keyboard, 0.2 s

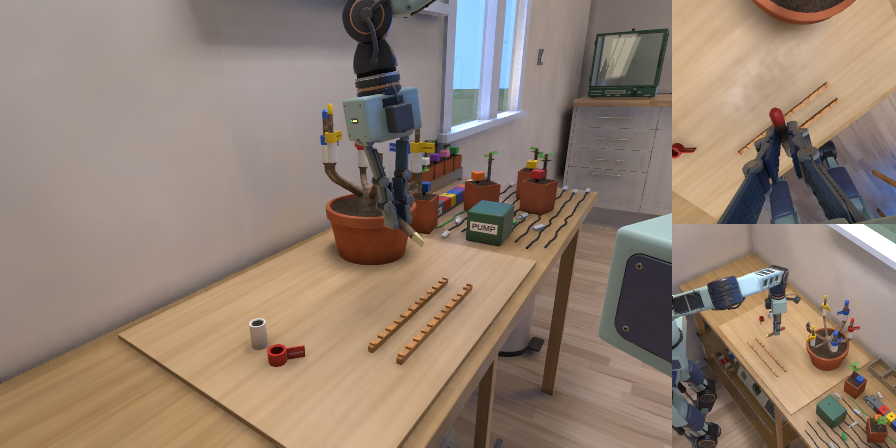R 86 207 628, 14 99 -2, 87 -11 49, 12. Camera 376, -1 33 94, 100 4 0

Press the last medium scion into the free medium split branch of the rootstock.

> a5 r15 w8 i5 e5 j3 x12
